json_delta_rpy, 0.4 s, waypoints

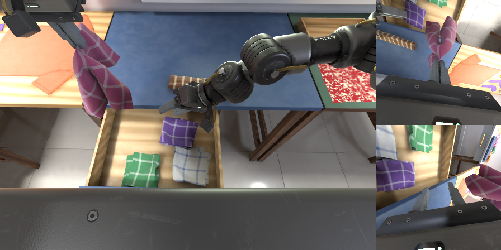R 410 52 893, 8 74 -67, -29 66 69, 47. L 446 227 1102, 24 0 -97, -1 100 0, 2. Base. Head 0 62. Camera 115 0 1357, 47 0 -88, 0 -100 0

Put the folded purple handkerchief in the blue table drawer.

{"right": {"position": {"x": 4.8, "y": 24.5, "z": 13.1}, "rotation": {"roll": 19.3, "pitch": -4.1, "yaw": 6.6}}, "left": {"position": {"x": 0.0, "y": 0.0, "z": -0.4}, "grip": 0.03}, "head": {"pan": -0.2, "tilt": 0.0}}
